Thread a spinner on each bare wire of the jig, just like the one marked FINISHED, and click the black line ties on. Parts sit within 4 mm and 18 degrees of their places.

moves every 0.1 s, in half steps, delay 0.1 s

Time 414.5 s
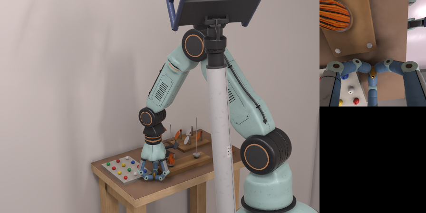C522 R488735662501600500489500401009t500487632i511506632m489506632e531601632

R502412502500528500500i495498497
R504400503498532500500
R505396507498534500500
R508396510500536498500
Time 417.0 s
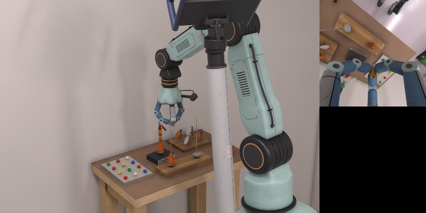C522 R503692680501600499424500436009t500488632i511506632m489506632e553589621

R500510500
hold
hold
R500504500
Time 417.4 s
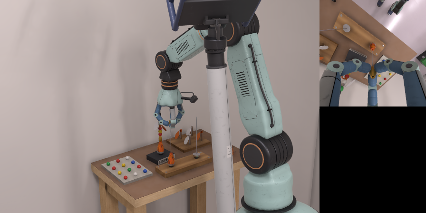C522 R503694680501600499424500436009t500488632i511506632m489506632e552589622

R500518500
R500534500
R500548500
R502558500
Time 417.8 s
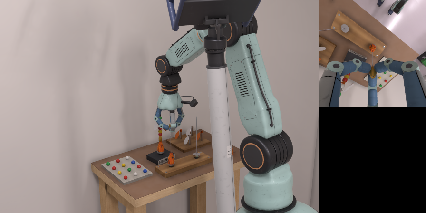C522 R503700680501600499424500436009t500487632i511506632m489506632e550590624

R502558500
R500550500
R500534500
R500522500
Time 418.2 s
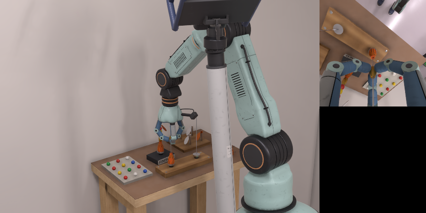C522 R503711680501600499424500436009t500487632i511506632m489506632e547593629

hold
R500502500
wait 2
Rt500502499i498499499m502499499
Rt500501500i499500500m501500500
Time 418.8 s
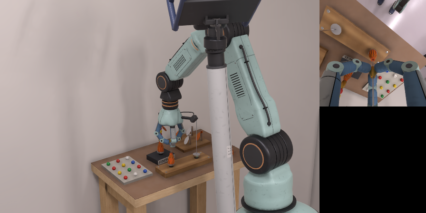C522 R503712680501600499424500436009t500487632i511506632m489506632e546593629

Rt500498500i502501500m498501500
Rt500495500i504502500m496502500
hold
Rt500496500m497502500
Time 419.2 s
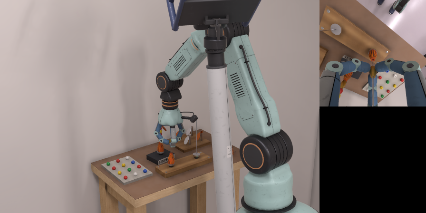C522 R503712680501600499424500436015t500484632i514507632m486507632e546593629

Ri502501500
Ri501501500
R500490500i501501500
R500472500
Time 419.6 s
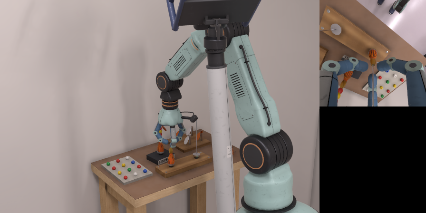C522 R503712680501600499424500436021t500482632i516509632m484509632e547593629

R500450500
R500430500
R490422500
R475426502
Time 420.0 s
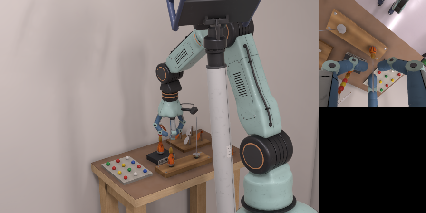C522 R503700680501600499424500436021t500481632i516509632m484509632e551590624

R450452505
R425492509
R415532511
R419554510
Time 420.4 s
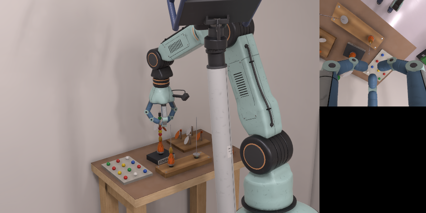C522 R491693681502600499424501435021t500481632i516509632m484509632e544593627

R430570508
R444580506
R457590504
R467594502
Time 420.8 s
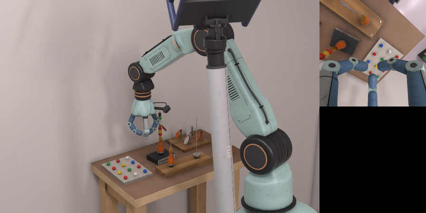C522 R477709683502600499424501436021t500481632i516509632m484509632e531603635

R479590502
R487580502
R494564501
R498544500
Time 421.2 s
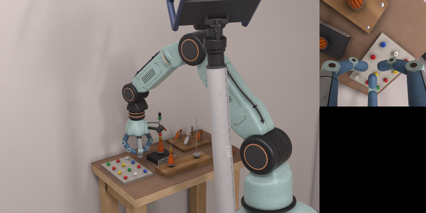C522 R473727683502600499424501436021t500481632i516509632m484509632e524610641

R500526498
hold
hold
R500500500
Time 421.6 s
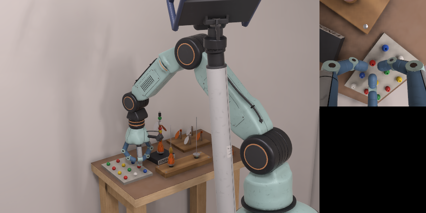C522 R473732683501600499424501436021t500481632i516509632m484509632e523612641

hold
R500508500
R500522500
R500530500
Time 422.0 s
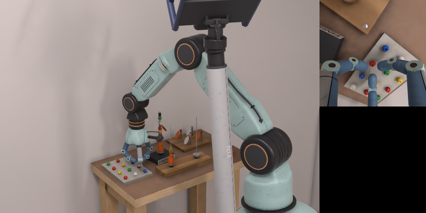C522 R473734683501600499424500435021t500481632i516509632m484509632e522613642

R500526500
R500518500
hold
hold
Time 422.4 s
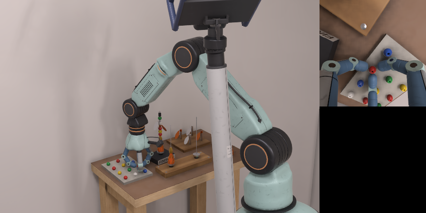C522 R473738683501600499424500435021t500481632i516509632m484509632e521615643

Rt500505501i496498501m504498501
hold
Ri496498500
Rt500504500i495498500m504498500
Rt500499500i495498500m504498500
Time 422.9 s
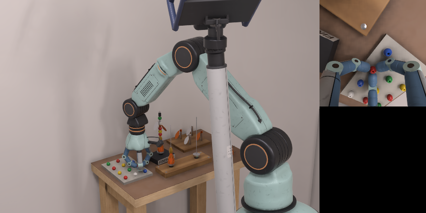C522 R473738683501600499424500435012t500486633i513507633m488507633e521615643

Rt500500499i499500499m501500499
Rt500502498i497498497m503498497
Rt500504498i497498497m504498497
R500498500
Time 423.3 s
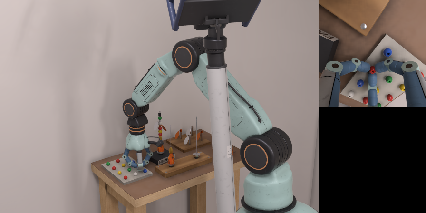C522 R473738683501600499424500435010t500487632i511506632m489506632e521615643

R500482500
R502462500
R502440500
R506422499
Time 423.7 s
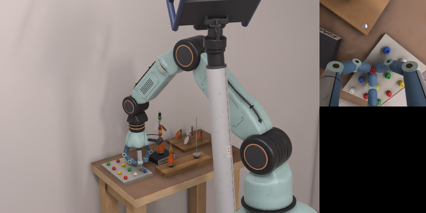C522 R473732683501600499424501435010t500487632i511506632m489506632e524611641

R510410500
R516406499500498500500
R525406496500494500500
R533406496500490500500
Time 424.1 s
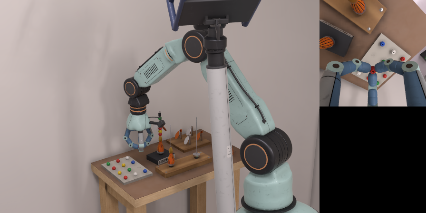C522 R475713683501600500424500435010t500487632i511506632m489506632e533602634

R543412496498490500500
R552418495498490500500
R564430493500488500500
R574442493500488498500
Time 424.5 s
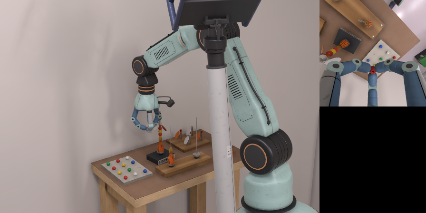C522 R485694682500600499430500429010t500487632i511506632m489506632e544593627

R575462491498490498500
R566482494498492498500
R547500496
R529508497500496498500
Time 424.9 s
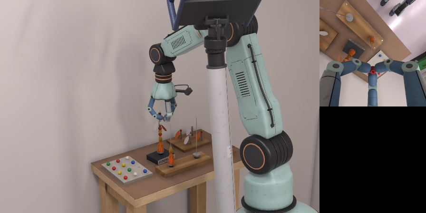C522 R500687680501600499435500424010t500487632i511506632m489506632e553588621

R513508498
R504504499500500500500
hold
hold
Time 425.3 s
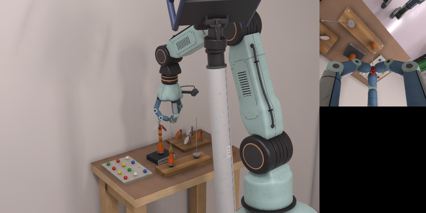C522 R503688680501600499436500423010t500487632i511506632m489506632e554588620

R500502500
R500508500
R500510502
R498512502
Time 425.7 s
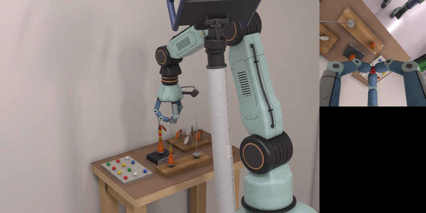C522 R503690680501600499436500424010t500487632i511506632m489506632e553588621

R498512500
R500512500
R500510500
R500512500
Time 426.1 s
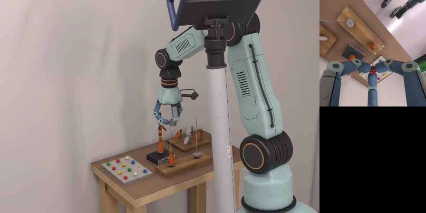C522 R503692680501600499436500424010t500487632i511506632m489506632e553589622

R500510500
R500506500
hold
hold
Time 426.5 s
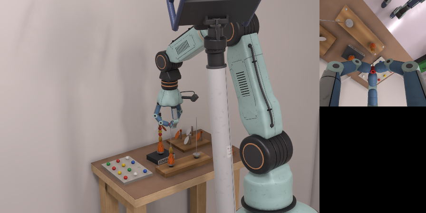C522 R503694680501600499436500424010t500487632i511506632m489506632e552589622

R500502500
R500516500
R500534500
R500550500
R500558500
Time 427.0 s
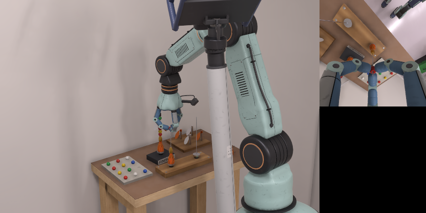C522 R503700680501600499436500424010t500487632i511506632m489506632e550590624

R500556500
R500548500
R502534500
R500522500
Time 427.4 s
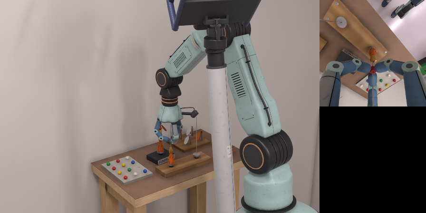C522 R503711680501600499436500423010t500487632i511506632m489506632e547593629

Ri497497498
hold
hold
Rt500501499i498499499m502499499
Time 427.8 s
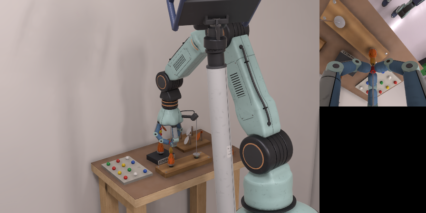C522 R503712680501600499436500424010t500487632i512506632m489506632e546593629

Rt500500499i499500500m499500500
Rt500498500i502501500m498501500
Rt500496500i504502500m496502500
Rt500495500i504502500m496502500
